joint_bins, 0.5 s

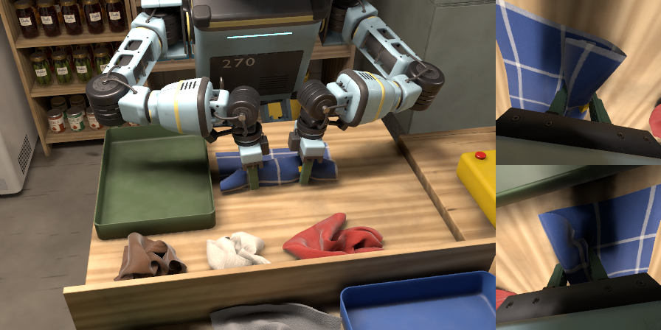R joints 111 27 -85 105 83 -88 -13, 476 -65 17, 1 9 -100, -100 0 -1, 34. L joints 103 25 -76 104 79 -94 -14, 475 57 19, 0 -11 -99, 100 0 0, 36. Torso joints 368. Base. Camera 1441 -201 832, -78 10 -62, 14 99 -1

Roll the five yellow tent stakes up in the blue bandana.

128 128 128 128 128 128 128 70 128 128 128 128 128 128 128 67 128 128 128 128
